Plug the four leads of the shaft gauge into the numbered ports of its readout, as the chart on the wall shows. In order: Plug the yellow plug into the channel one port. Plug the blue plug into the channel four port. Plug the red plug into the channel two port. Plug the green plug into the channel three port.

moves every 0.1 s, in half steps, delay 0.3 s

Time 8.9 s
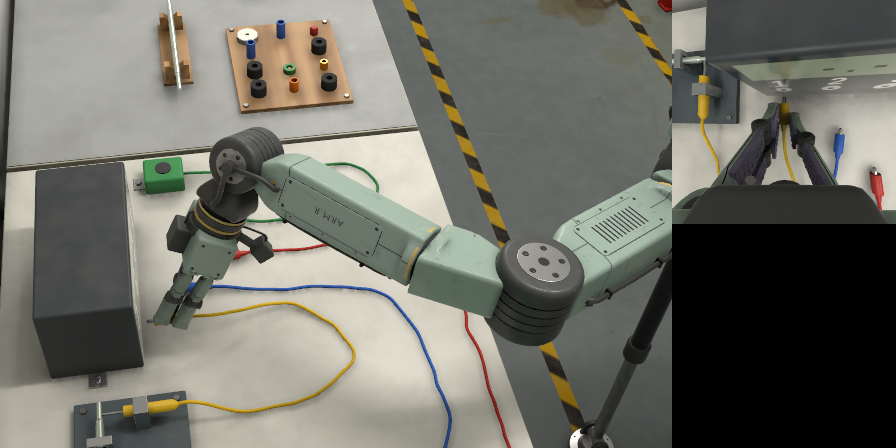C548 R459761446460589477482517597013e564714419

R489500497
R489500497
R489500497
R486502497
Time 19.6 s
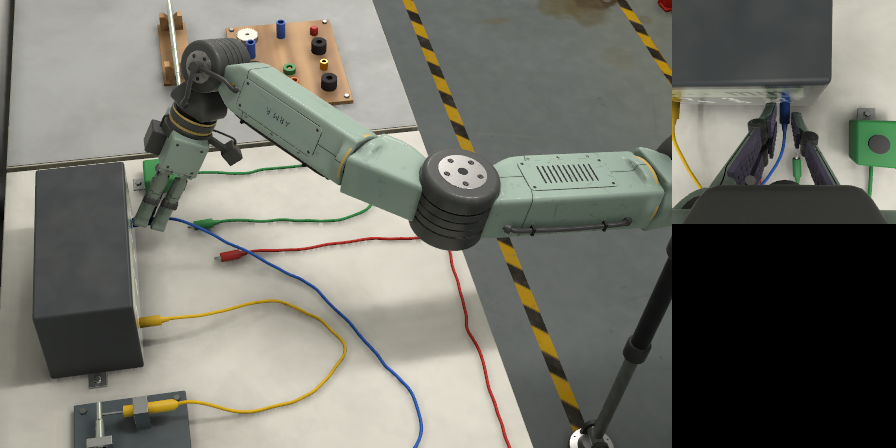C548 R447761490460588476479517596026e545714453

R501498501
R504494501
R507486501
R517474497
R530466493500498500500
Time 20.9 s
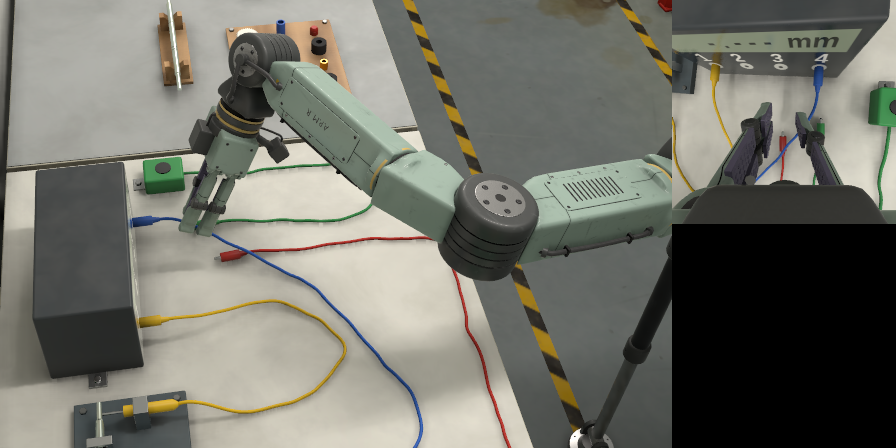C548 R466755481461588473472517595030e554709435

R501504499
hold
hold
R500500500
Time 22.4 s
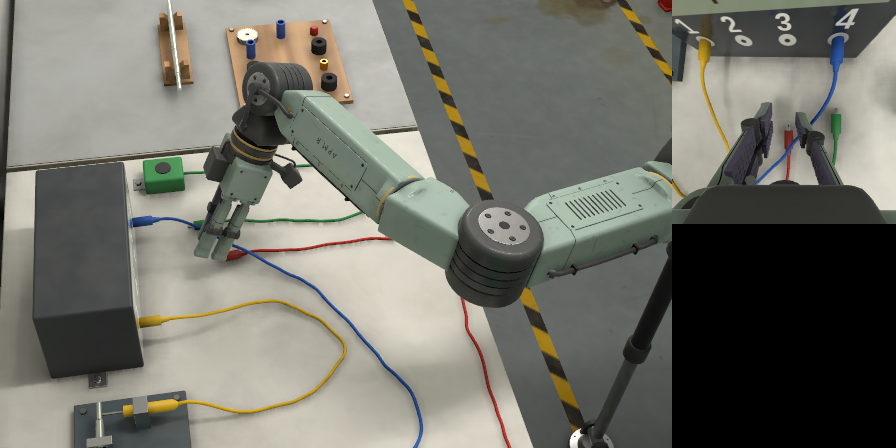C548 R468766479462589473473517595030e555716431

R542506514
R527508507
R511508503
hold
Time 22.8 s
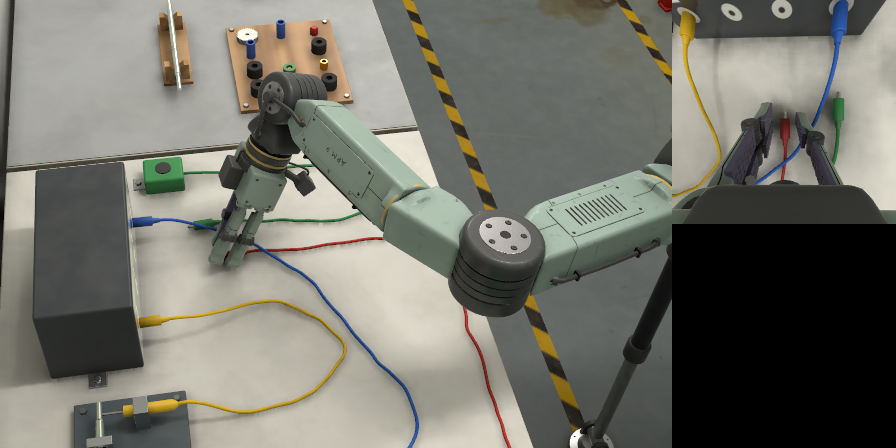C548 R475770482462588473473517595030e557716428

hold
hold
R500502500
hold
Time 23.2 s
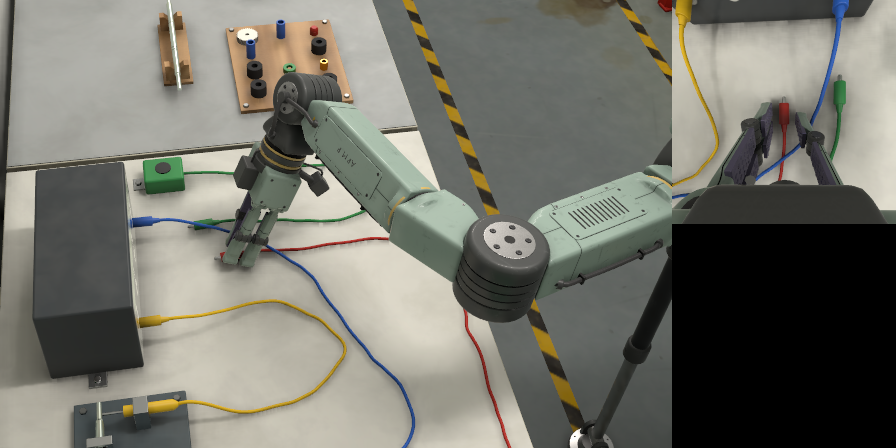C548 R478771483462589473473517595030e557716428

hold
R500502500500500500470
hold
hold
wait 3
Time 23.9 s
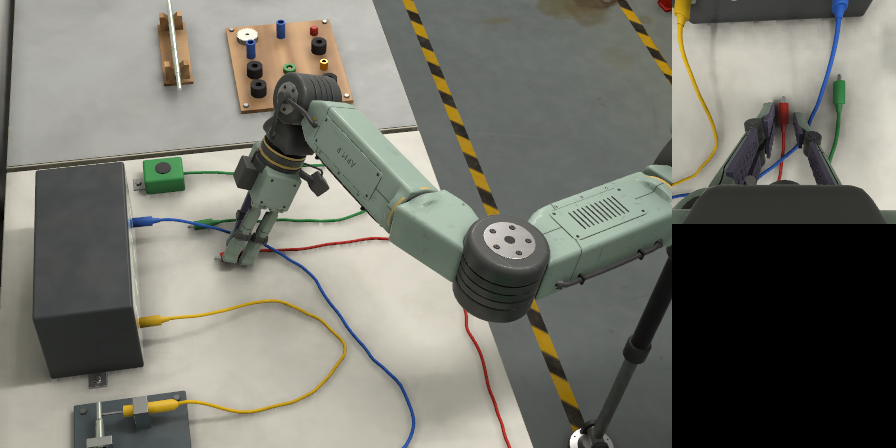C548 R478771483462588473473517595017e557716428

hold
hold
hold
hold
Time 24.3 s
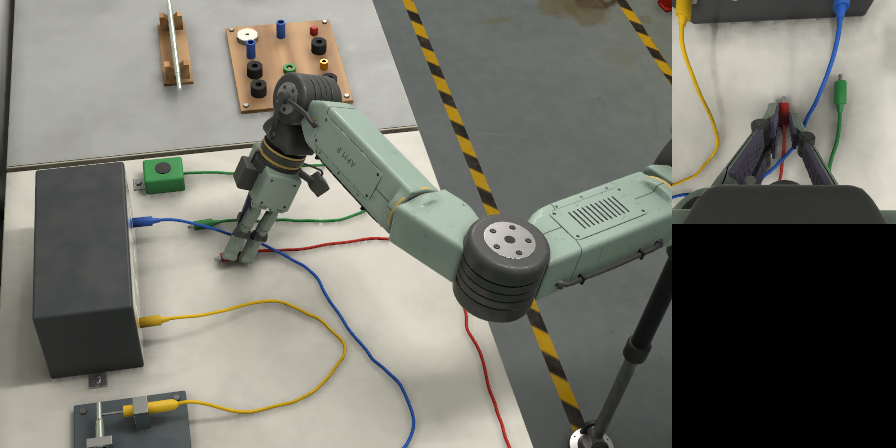C548 R478771483462589473473517595013e557716428

R499492501
R499482501
R500460500
R497444494
R485434476500504500500
R469438455500508500500e513482487
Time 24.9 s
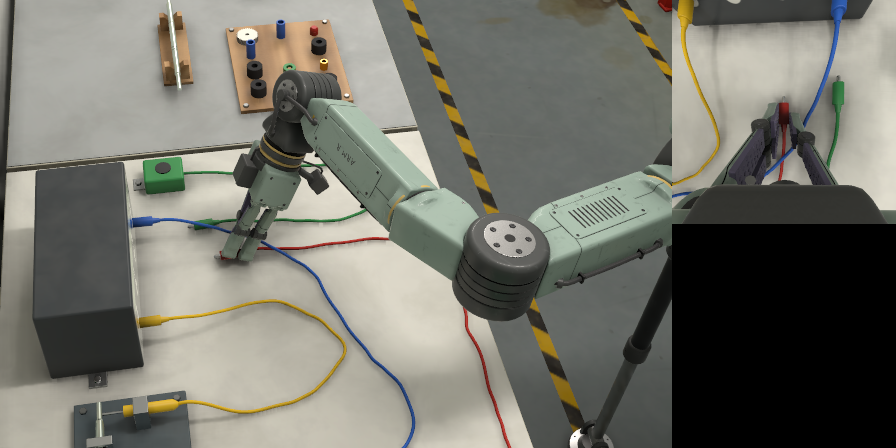C548 R478769483462589474473517595013e557714428

R452460432500512500500
R443486419500512500500
R441510423499510501500
R447522435499506501500
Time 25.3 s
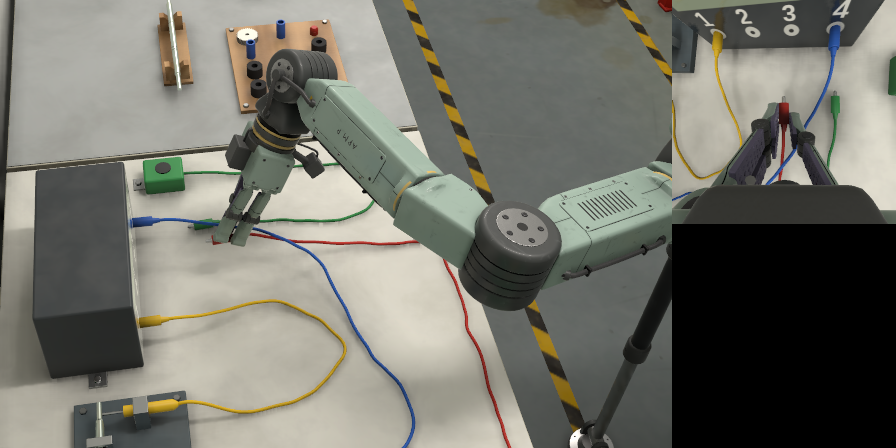C548 R473756477461589475476516596013e559710426

R459530462
R469532483
R480522497
R490508499
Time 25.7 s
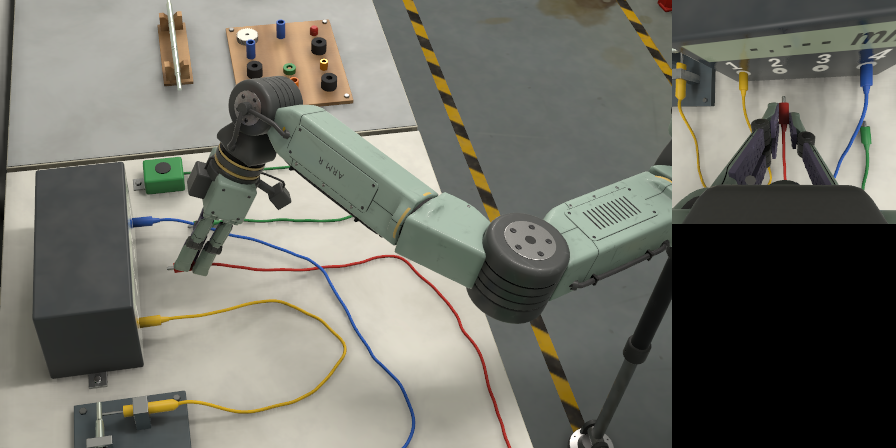C548 R462758462460589477482517597013e560713424

R496498499
hold
R499500501
hold
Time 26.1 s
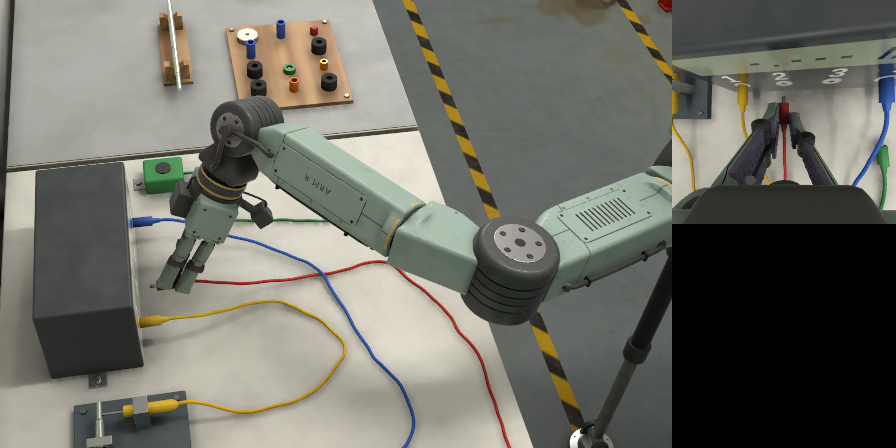C548 R458761461460589477482517597013e559714426

hold
hold
R497500500
R493500499
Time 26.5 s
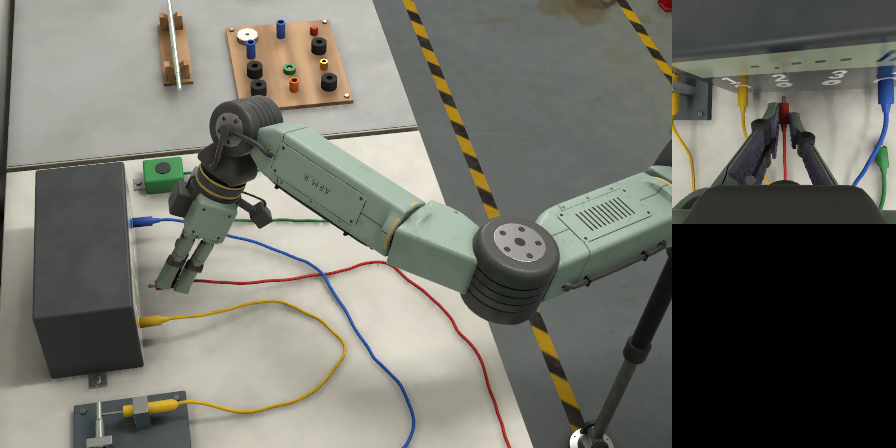C548 R458761461459589477482517597013e559714426

R490500499
R489500497
R489500497
R489500497
R489500497
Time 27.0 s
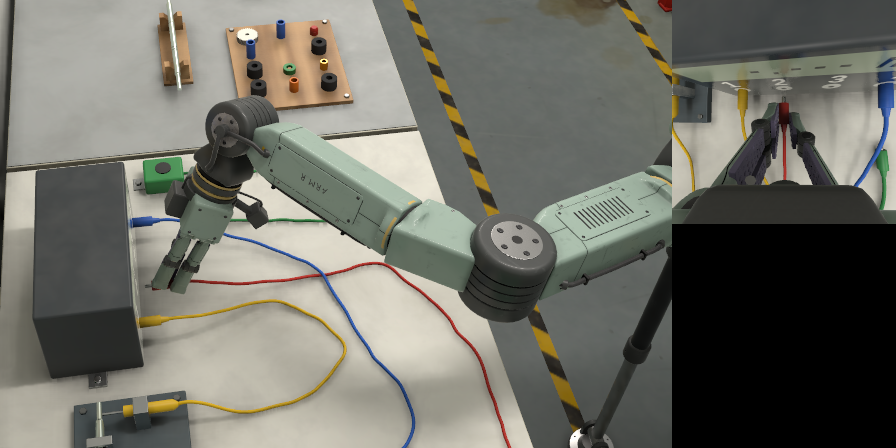C548 R456761461460589477482517597013e558714427

R489500500
R490500499
R489500497
R487500498
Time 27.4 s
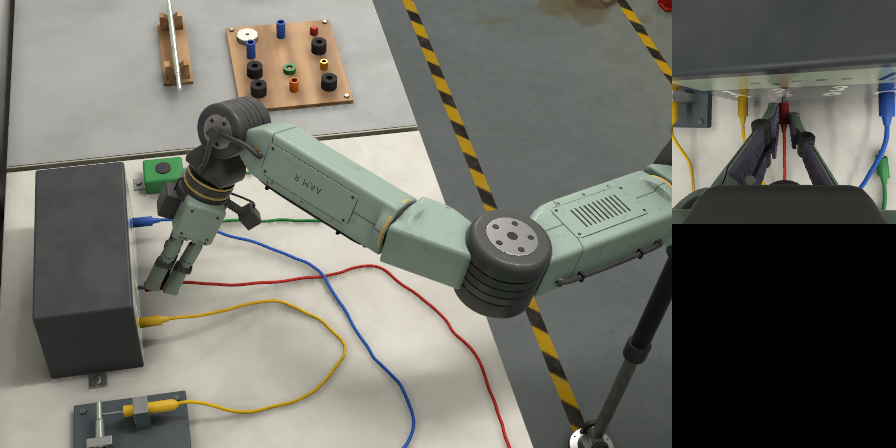C548 R454761460460589477482517597013e557715429

R486500497
R483500497
R482500496
hold
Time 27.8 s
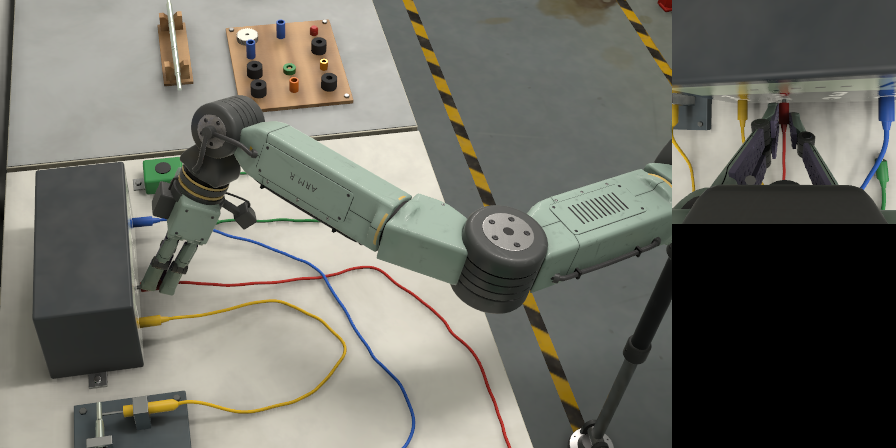C548 R453761460461589477482517597013e556715430

R489500497
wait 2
R496500499
R503500500
hold
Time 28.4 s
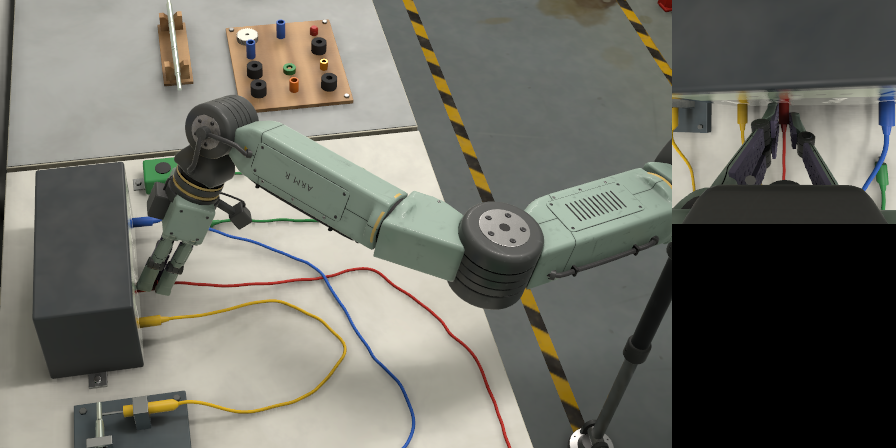C548 R452761460461589477482517597013e555715431

hold
hold
R501500501500500500517
hold
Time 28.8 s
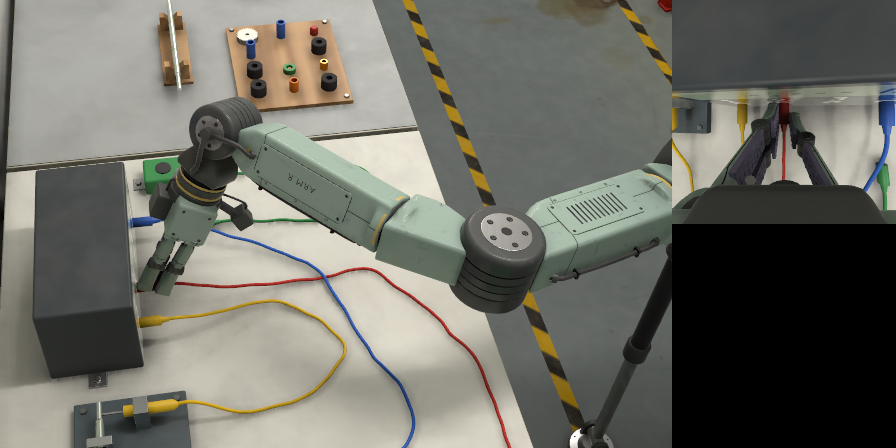C548 R452761460459589477482517597013e556715430

hold
hold
hold
hold
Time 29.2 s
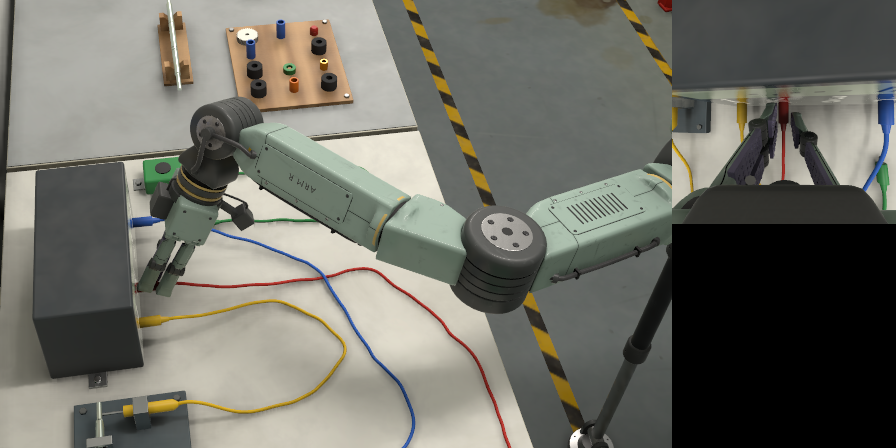C548 R452761460459589477482517597025e556715430

R503494500
R506486500
R514474509
R524462524
R532464553
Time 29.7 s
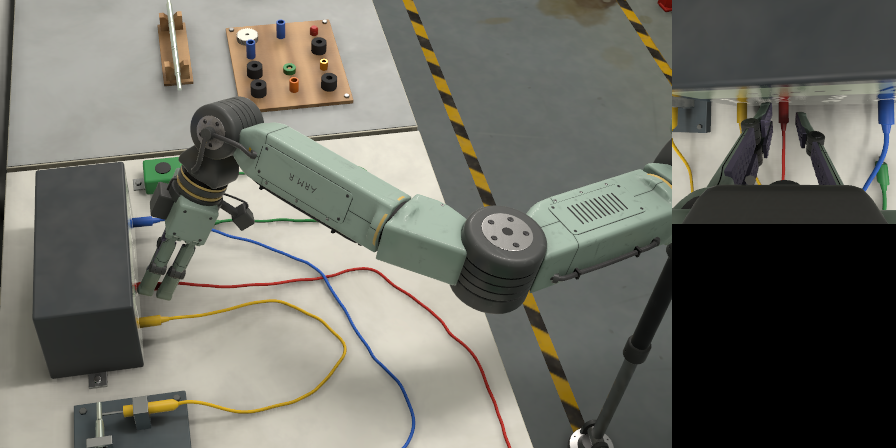C548 R453761460459589477482517597030e556714430

R533480582500498500500e490488521
R535494606500494500500e479494538
R535502612500492500500e471500548
R533504608499494499500e471498554
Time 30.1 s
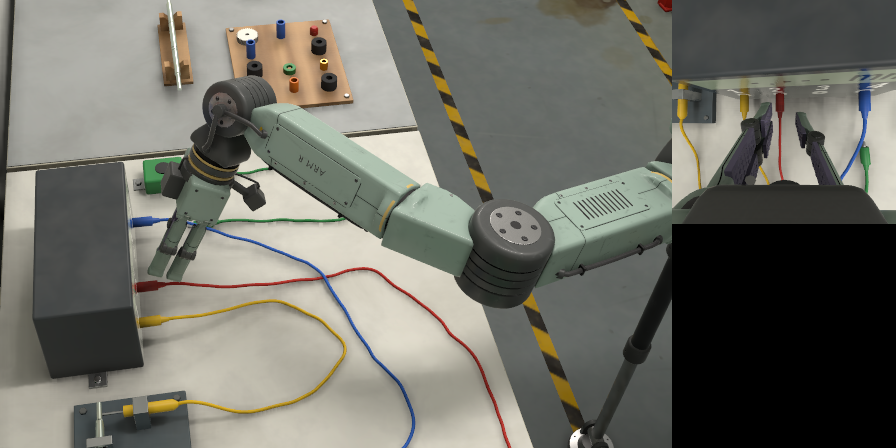C548 R458754467459588477482517597030e556710431

R530508605499496499500
R525516588500496500500
R517526560
R510528533
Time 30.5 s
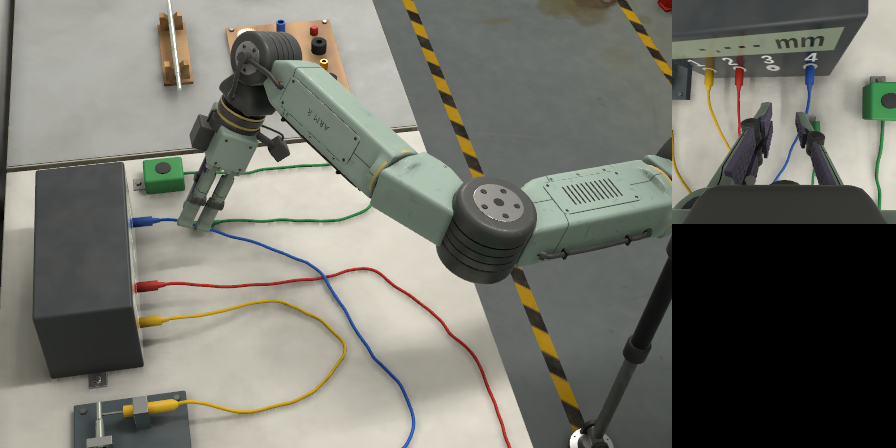C548 R465754490460588475478517596030e551710441

R504520513
R501508501
hold
R500502500
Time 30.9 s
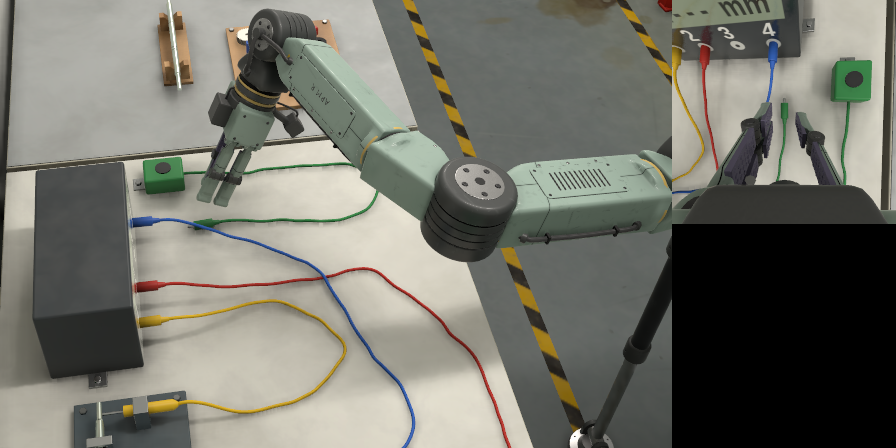C548 R468759501460588474476517596030e548711446

hold
hold
hold
R493506499
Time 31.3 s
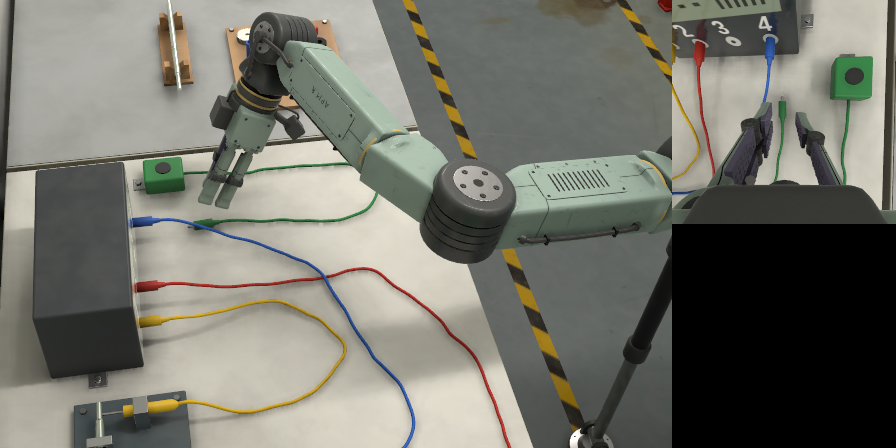C548 R468760501460588475476517596030e548712446

R489516500
R489532500500498500500
R494544497
R499544487
R503534480
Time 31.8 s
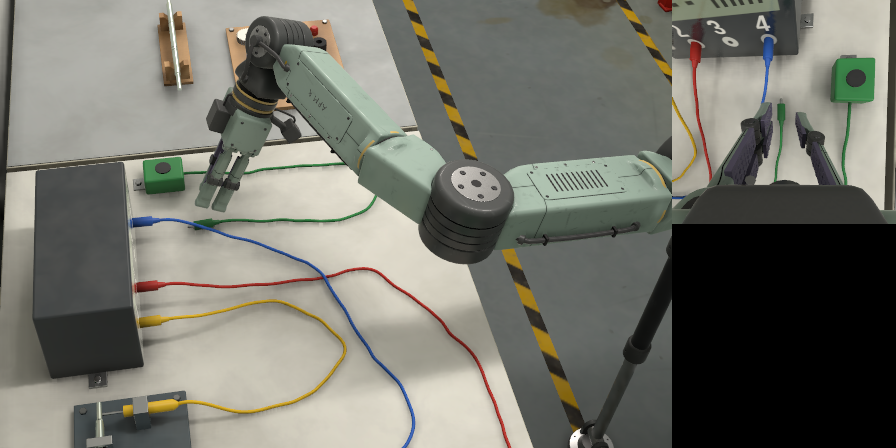C548 R467763501460588475476517596030e548713446

R503520486
R501512493
R500506500
hold
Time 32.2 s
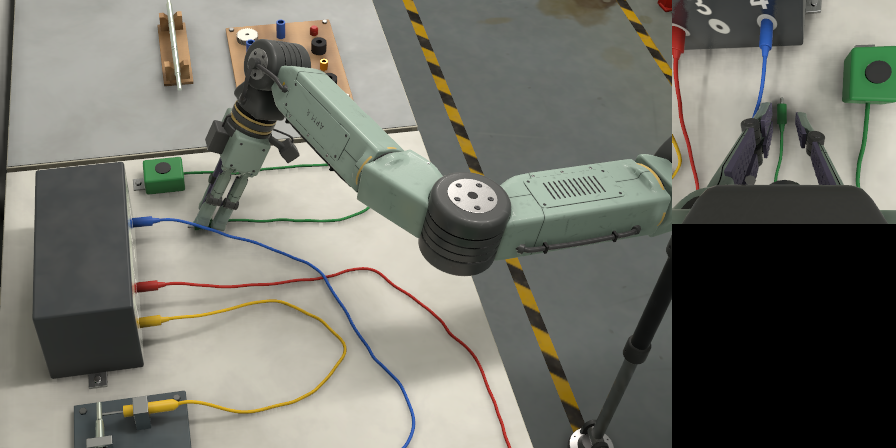C548 R467770498460588474476517595030e548716444

R500502500
hold
hold
R500502500499500499470
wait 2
R500502497500500500500
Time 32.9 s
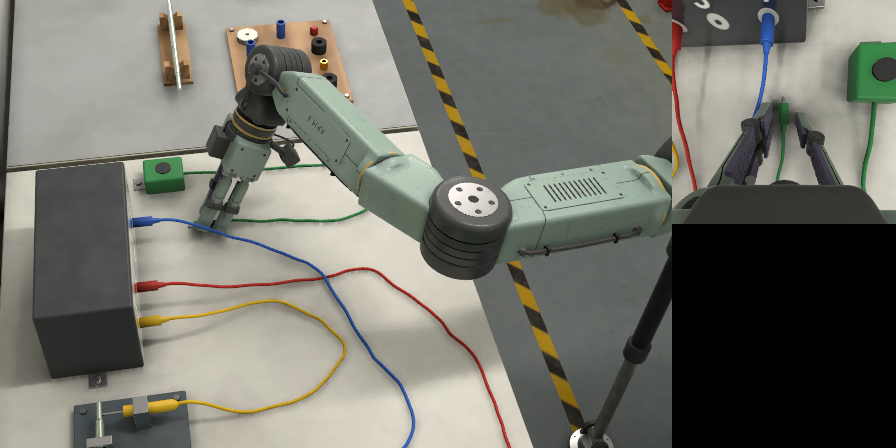C548 R467771498460588474476517595030e548717444

hold
hold
hold
hold
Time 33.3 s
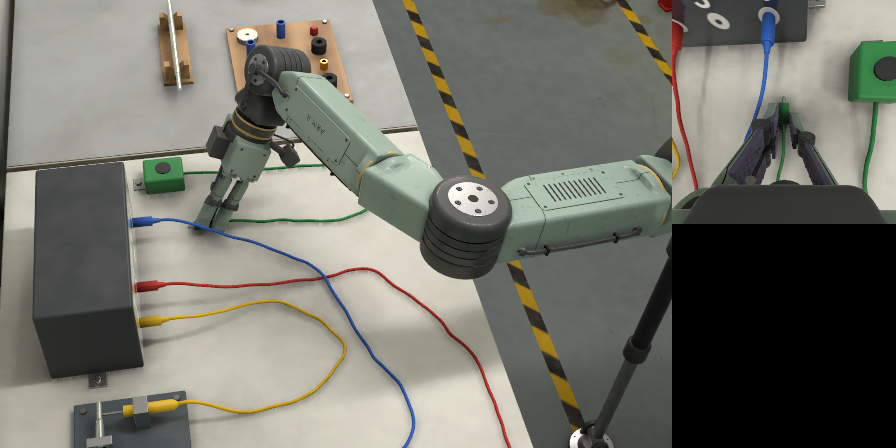C548 R467771498461588474476517595013e548717444

hold
hold
R500494503
R499482501
R500462500
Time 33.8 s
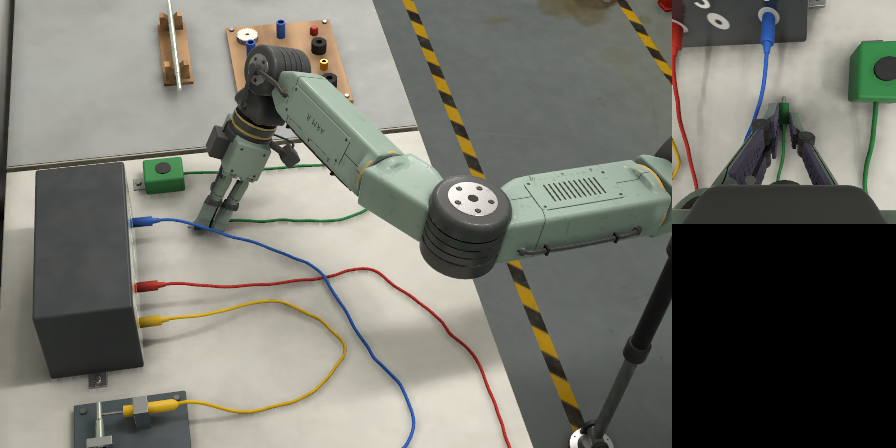C548 R467771498461588474476518595013e548717444

R499448496
R494436480500502500500
R488436459500506500500
R479456431500508500500e520490461
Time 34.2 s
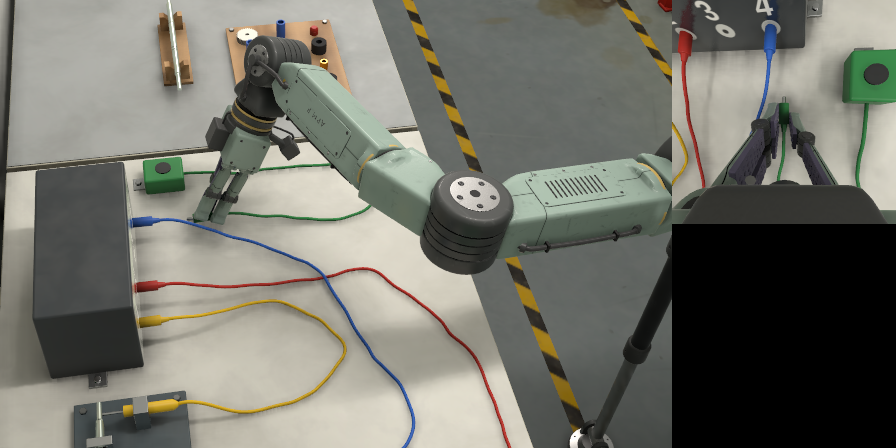C548 R467764498461588474476517595013e549713444

R471482411500510500500
R468512414
R472526435500504500500
R473530464499502501500
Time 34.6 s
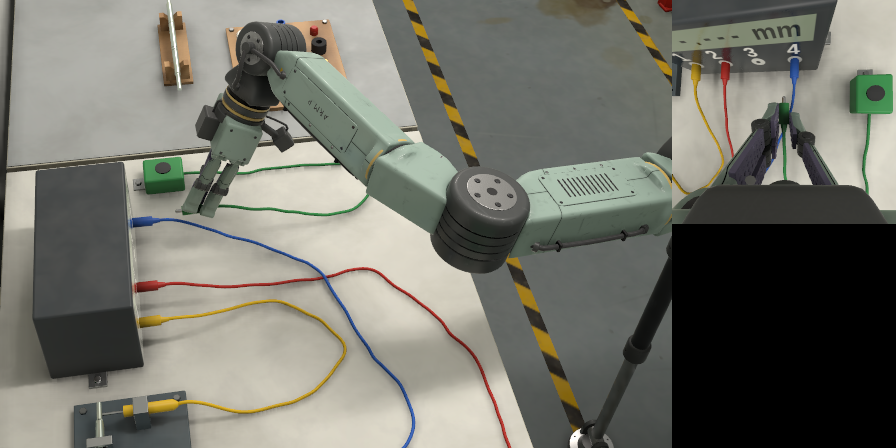C548 R463755485460588476481517597013e552710437

R475526483
R482518496
R489506500
hold
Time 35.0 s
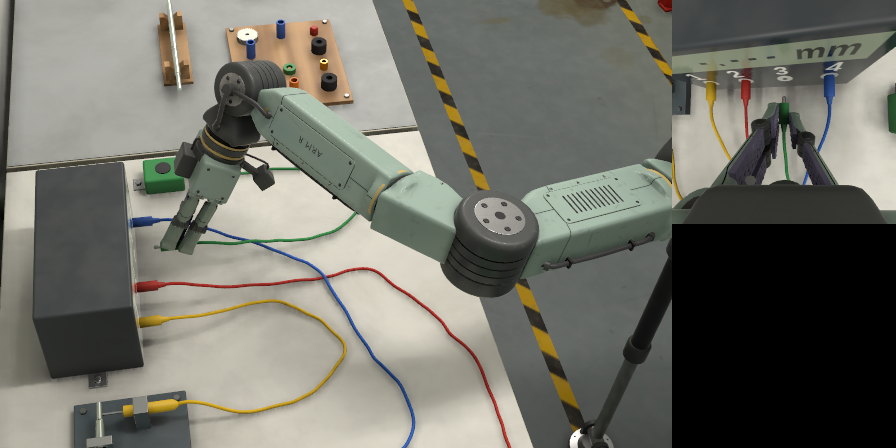C548 R457761476459588477483517597013e553713435

hold
R500500500
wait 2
R497500500
R492500500500498500500
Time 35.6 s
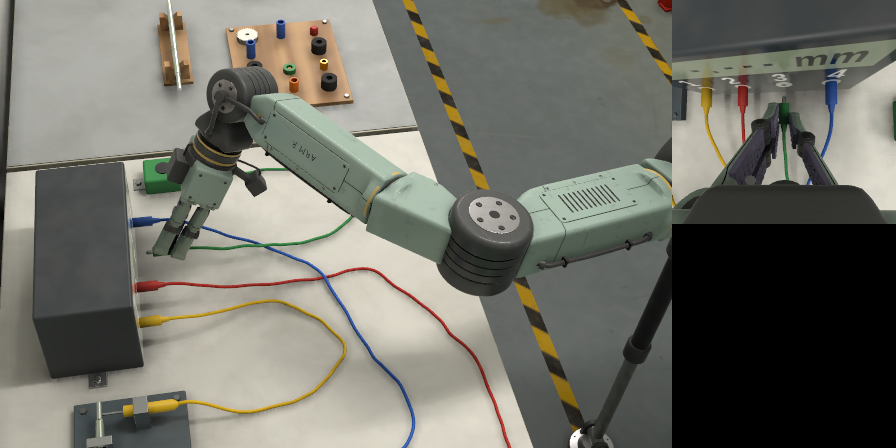C548 R455761476459588477482517597013e553714435

R489500500
R489500497500498500500
R490500496
R489500497
R489500500
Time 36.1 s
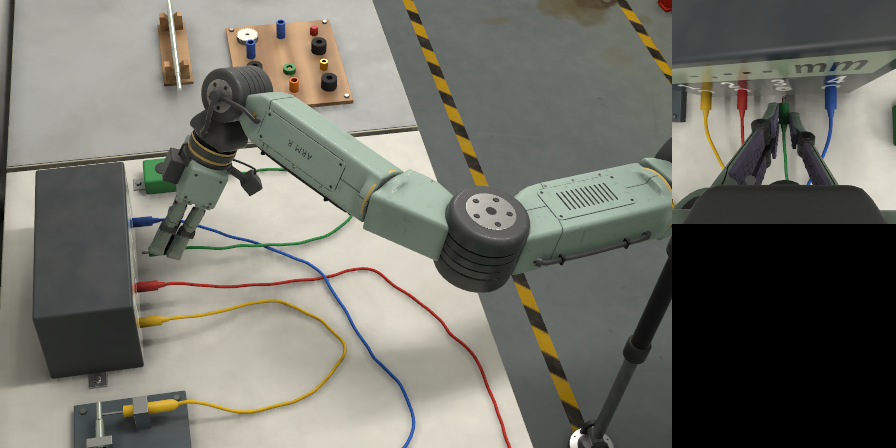C548 R454761476459588476481517597013e552714437

R490500499
R490500499
R489500497
R486500497
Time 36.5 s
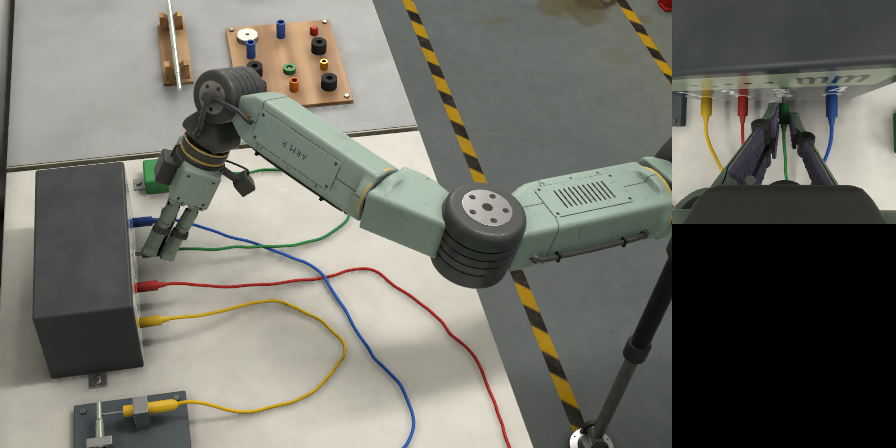C548 R451761475459588476481517597013e551714439

R486500497
R484500496
R483502497
R484502496
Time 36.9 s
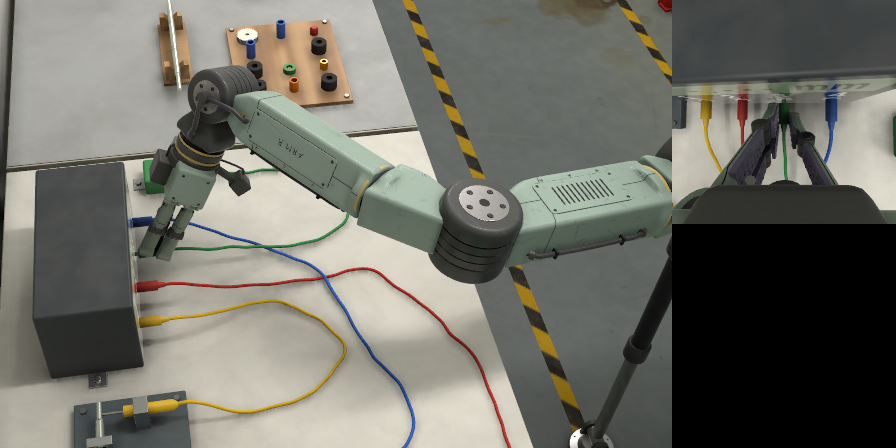C548 R450761475460589476481517597013e550714441

R489500497
R489500497
hold
hold
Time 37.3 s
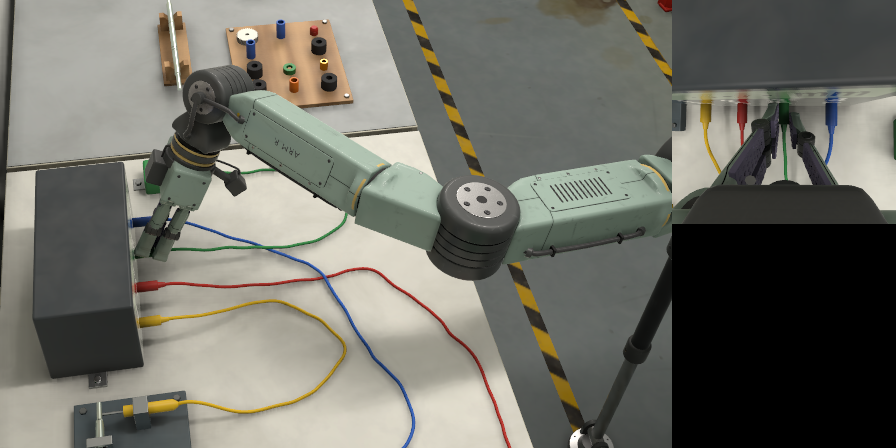C548 R449761475461589476481517597013e550714442

R496500499
R501500499
R503500500
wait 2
R503500500500500500517
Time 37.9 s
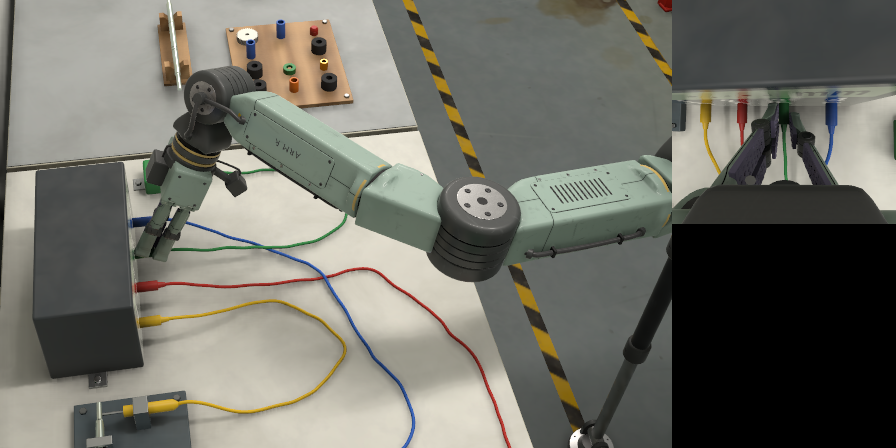C548 R449761475459588476481517597013e550714440

hold
hold
R500498500
hold
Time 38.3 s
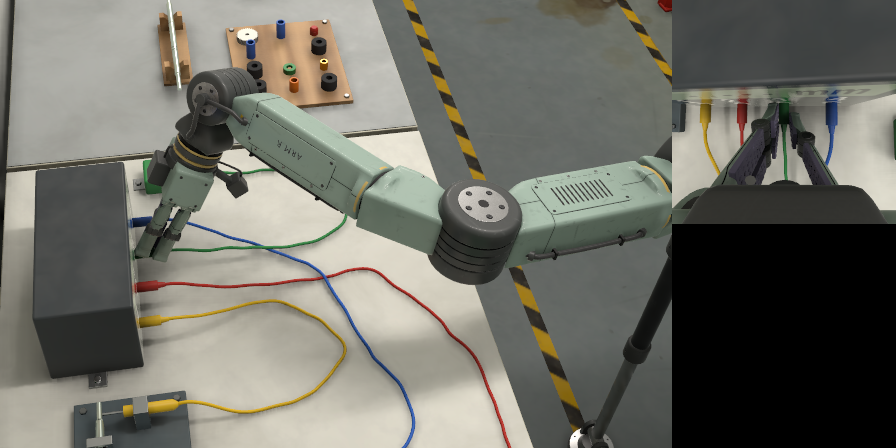C548 R450762475459588477481517597016e550714440

hold
R500496500
R504490501
R511476503
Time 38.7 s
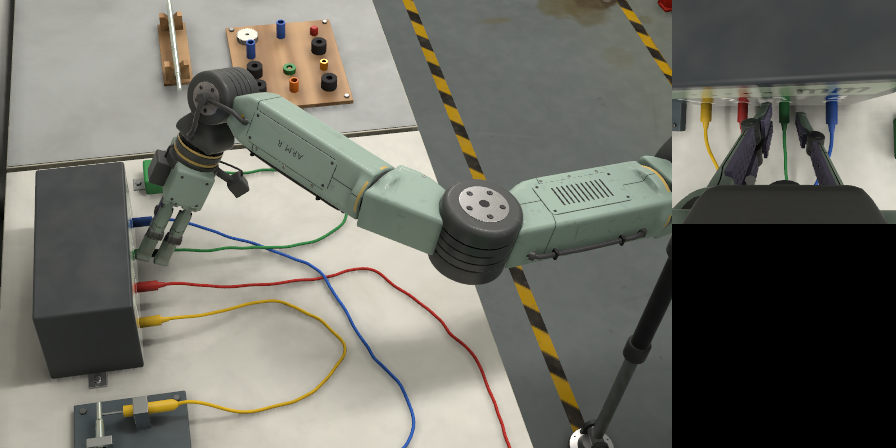C548 R450761475459588476481517597030e550714440

R523460503
R537446506
R552434510504500501500
R568428515510500504500e533472454
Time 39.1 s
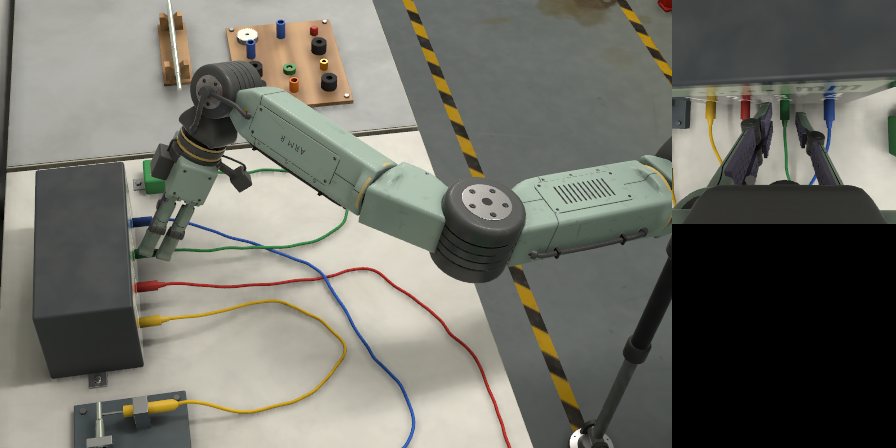C548 R452757475459588476481517597030e551712439

R578428513513500507500e541474445
R579434515514502506500e543480447
R575438516514502506500
R565444515513502504500
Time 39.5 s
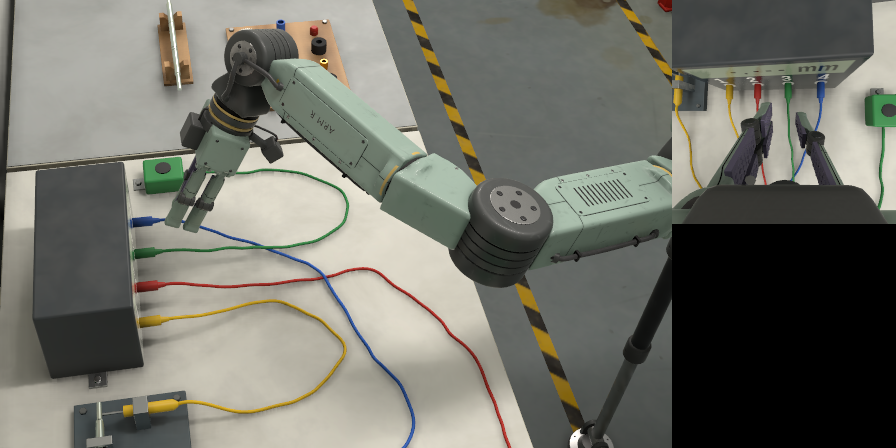C548 R465742478456588481481511598030e558705430

R549458510510500504500
R535472507507500501500
R521484504504500501500
R511492503
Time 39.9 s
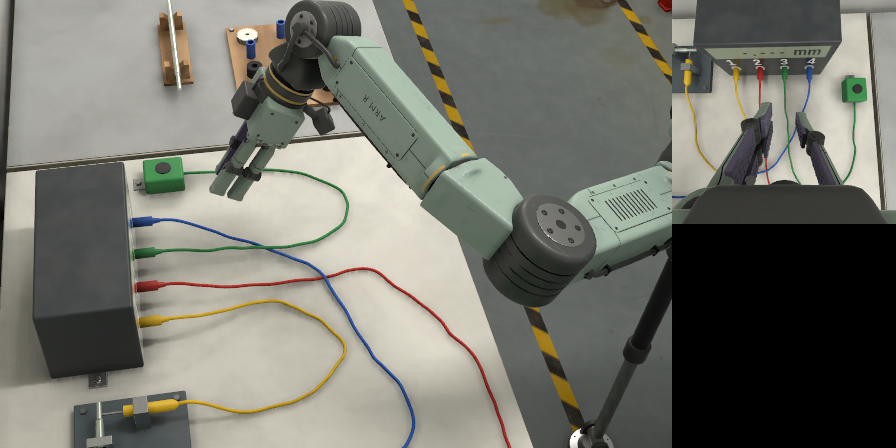C548 R478731481451587489482502598030e566702421

R503498500
hold
hold
hold
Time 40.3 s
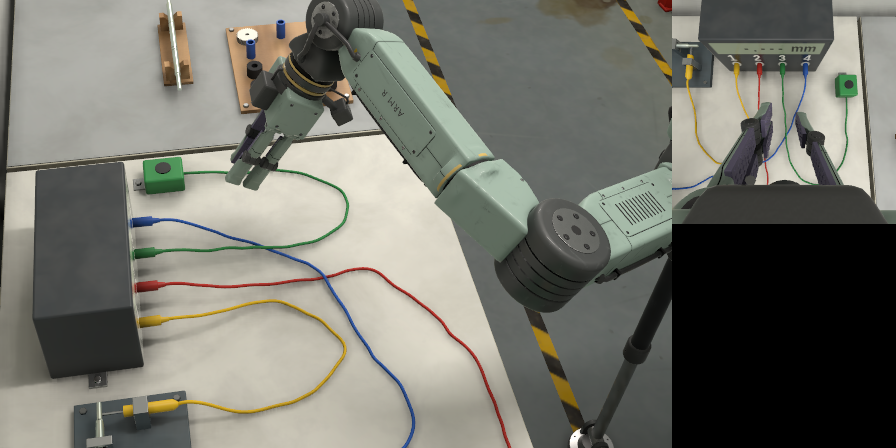C548 R481729481451586491482500598030e567701420

hold
hold
hold
hold
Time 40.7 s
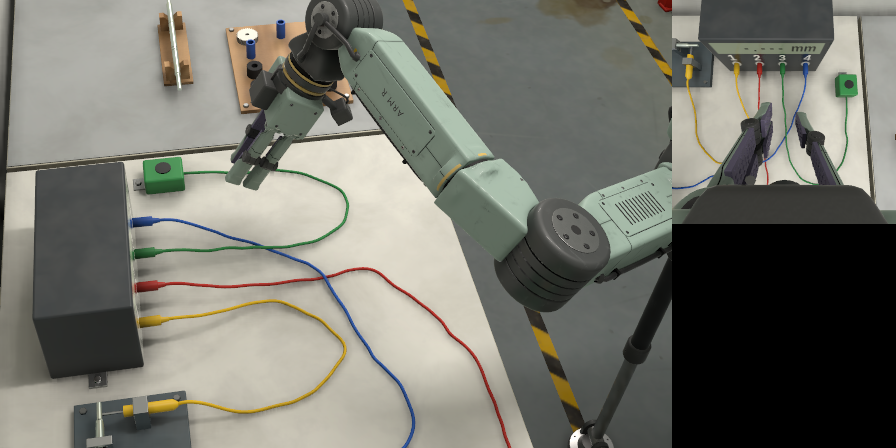C548 R481729481451587491482500598030e567701420

hold
hold
hold
hold
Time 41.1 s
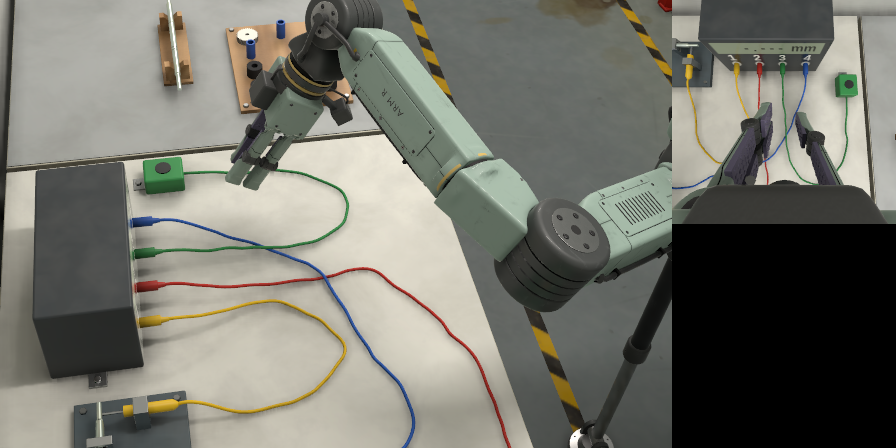C548 R481729481451587491482500598030e567701420

done
